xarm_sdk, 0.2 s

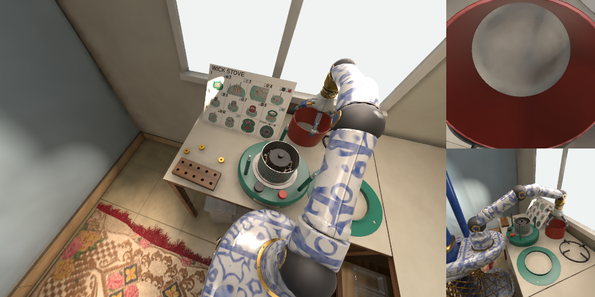R 692 -47 929, 0 -1 -100, 100 0 0, 142, tips 0 -91 140, 79 46 140, -79 45 140. Base. Camera 36 174 1514, 53 18 -83, 32 -95 -1
arm.set_servo_cartesian([691.7, -47.0, 929.4, -180.0, 0.5, 90.0])
arm.set_gripper_position(850)
arm.move_thumb(0.0, -91.2, 140.5)
arm.move_index(79.2, 46.0, 140.0)
arm.move_middle(-78.7, 45.4, 140.5)
base.move(0.0, 0.0, 0.0)

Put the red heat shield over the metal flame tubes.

arm.set_servo_cartesian([675.6, -52.7, 976.9, -179.8, 0.5, 89.5])
arm.move_thumb(0.0, -69.9, 147.9)
arm.move_index(49.1, 27.8, 150.0)
arm.move_middle(-51.0, 29.1, 150.2)
base.move(0.1, -0.1, 0.0)
